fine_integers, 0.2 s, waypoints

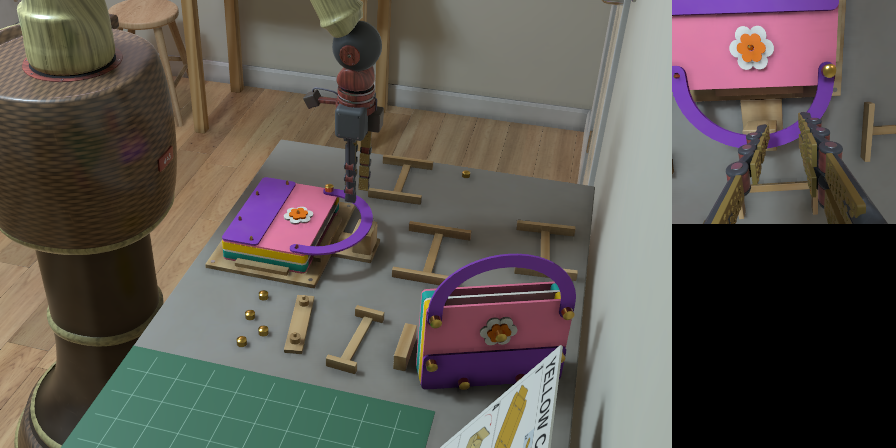R 582 1 118, -1 2 -100, 0 100 2, 34. Base. Camera 926 -1307 973, -23 79 -57, 96 28 0
58192,79,11848,-1,-31299,-351,3392,0,0,0

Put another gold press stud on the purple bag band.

62588,-3013,11343,15,-31301,-200,3394,13,-10,-1
